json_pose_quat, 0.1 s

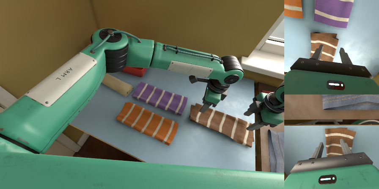R 401 -419 52, 1 1 -100, -98 19 0, 58. L 468 -248 53, 0 0 -100, 93 -36 0, 58. Base. Head 4 54. Camera 127 2 574, 58 4 -81, 7 -100 0
{"right": {"position": [0.401, -0.419, 0.052], "rotation": [0.004, -0.637, 0.771, 0.001], "gripper": 0.058}, "left": {"position": [0.468, -0.248, 0.053], "rotation": [0.001, -0.824, -0.567, 0.000], "gripper": 0.058}, "base": [0.000, 0.000, 0.000], "head": [0.071, 0.942]}

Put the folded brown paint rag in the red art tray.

{"right": {"position": [0.402, -0.419, 0.051], "rotation": [0.004, -0.571, 0.821, 0.001]}, "left": {"position": [0.468, -0.249, 0.052], "rotation": [0.003, -0.824, -0.567, -0.003]}}
